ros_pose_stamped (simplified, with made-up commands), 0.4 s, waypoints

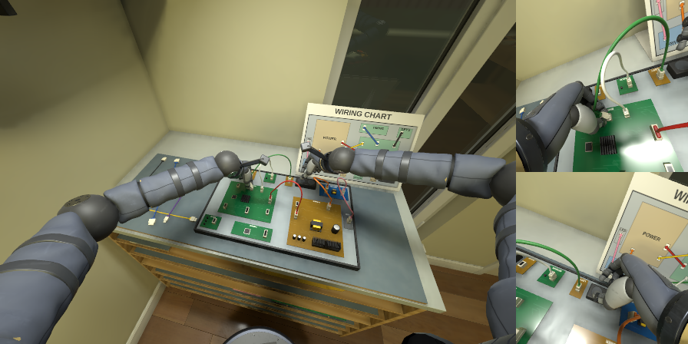R 622 -235 95, 12 35 -93, 94 -34 0, 12, tips 15 27 124, 15 66 126, 7 43 74, -10 40 66, -21 39 59. L 617 -34 67, -7 -22 -97, -99 10 5, 0, tips 7 -35 124, 17 -53 126, 7 -45 63, -10 -43 56, -22 -42 51. Base. Camera 130 -9 625, 70 -8 -71, -11 -99 0
right_pose: {position: {x: 0.6224, y: -0.2355, z: 0.0947}, orientation: {x: -0.803, y: -0.566, z: -0.153, w: 0.107}}
right_gripper: {position: 0.0124}
right_thumb: {thumb_x: 0.0150, thumb_y: 0.0274, thumb_z: 0.1240}
right_index: {index_x: 0.0150, index_y: 0.0661, index_z: 0.1256}
right_middle: {middle_x: 0.0067, middle_y: 0.0434, middle_z: 0.0737}
right_ring: {ring_x: -0.0099, ring_y: 0.0399, ring_z: 0.0661}
right_little: {little_x: -0.0209, little_y: 0.0393, little_z: 0.0595}
left_pose: {position: {x: 0.6170, y: -0.0339, z: 0.0667}, orientation: {x: 0.669, y: -0.735, z: 0.056, w: 0.100}}
left_gripper: {position: 0.0000}
left_thumb: {thumb_x: 0.0066, thumb_y: -0.0346, thumb_z: 0.1239}
left_index: {index_x: 0.0170, index_y: -0.0532, index_z: 0.1261}
left_middle: {middle_x: 0.0067, middle_y: -0.0447, middle_z: 0.0633}
left_ring: {ring_x: -0.0097, ring_y: -0.0428, ring_z: 0.0563}
left_little: {little_x: -0.0218, little_y: -0.0419, little_z: 0.0515}
base: {forward: 0.0000, left: 0.0000, turn_left: 0.000}

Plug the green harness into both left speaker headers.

right_pose: {position: {x: 0.6229, y: -0.2355, z: 0.0945}, orientation: {x: -0.806, y: -0.564, z: -0.149, w: 0.104}}
right_gripper: {position: 0.0120}
right_thumb: {thumb_x: 0.0149, thumb_y: 0.0269, thumb_z: 0.1240}
right_index: {index_x: 0.0149, index_y: 0.0658, index_z: 0.1255}
right_middle: {middle_x: 0.0065, middle_y: 0.0426, middle_z: 0.0730}
right_ring: {ring_x: -0.0100, ring_y: 0.0398, ring_z: 0.0660}
right_little: {little_x: -0.0213, little_y: 0.0393, little_z: 0.0588}
left_pose: {position: {x: 0.6111, y: -0.0393, z: 0.0616}, orientation: {x: 0.674, y: -0.729, z: 0.085, w: 0.084}}
left_thumb: {thumb_x: 0.0182, thumb_y: -0.0657, thumb_z: 0.1111}
left_index: {index_x: 0.0221, index_y: -0.0229, index_z: 0.1104}
left_middle: {middle_x: 0.0066, middle_y: -0.0446, middle_z: 0.0637}
left_ring: {ring_x: -0.0099, ring_y: -0.0426, ring_z: 0.0567}
left_little: {little_x: -0.0209, little_y: -0.0413, little_z: 0.0522}
